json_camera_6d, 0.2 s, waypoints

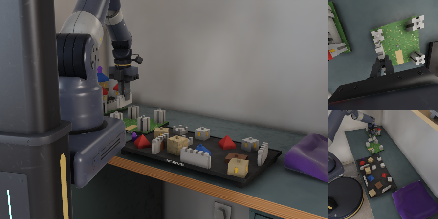R -157 -51 1591, 2 96 30, 89 12 -45, 13. Base. Camera 1202, 1 -97 -25
{"arm": {"position": [-0.157, -0.051, 1.591], "rotation": [0.463, -0.271, 0.844, 0.886, 0.121, -0.447], "gripper": 0.013}, "base": [0.000, 0.000, 0.000]}

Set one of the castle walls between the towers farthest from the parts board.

{"arm": {"position": [-0.157, -0.037, 1.595], "rotation": [0.463, -0.271, 0.844, 0.886, 0.121, -0.447], "gripper": 0.000}, "base": [0.000, 0.000, 0.000]}
